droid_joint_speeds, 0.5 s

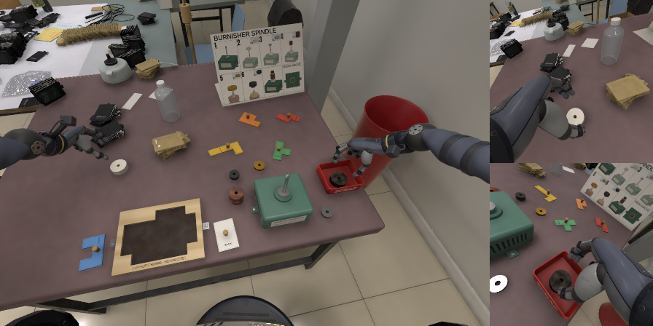R joints 68 53 -97 64 133 -42 -51, 577 -324 97, -17 21 -96, 77 63 0, 58, tips 15 10 124, 24 83 125, 6 84 125, -10 41 60, -22 40 55. L joints 76 71 -107 78 85 -16 47, 592 474 146, 18 -39 -90, -90 -43 1, 61, tips 15 -9 124, 24 -85 125, 6 -86 125, -10 -41 66, -21 -39 59. Torso joints 794. Base. Head 2 53. Camera 124 2 712, 60 2 -80, 3 -100 0

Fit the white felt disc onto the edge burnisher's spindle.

[0.16, 0.11, -0.03, 0.18, -0.10, -0.05, 0.18, 0.39, 0.000, 0.000, 0.000, 0.000, 0.000, 0.000, 0.000, 0.000, 0.000, 0.000, 0.002, 0.011, -0.001, 0.000, 0.002, -0.71, -0.41, 0.65, -0.74, 1.03, 0.05, -1.30, 0.34, 0.000, 0.000, 0.000, 0.000, 0.000, 0.000, 0.000, 0.000, 0.000, 0.000, 0.000, 0.000, 0.000, 0.000, 0.000, -0.004, 0.000, 0.000, 0.000, 0.00, 0.00]
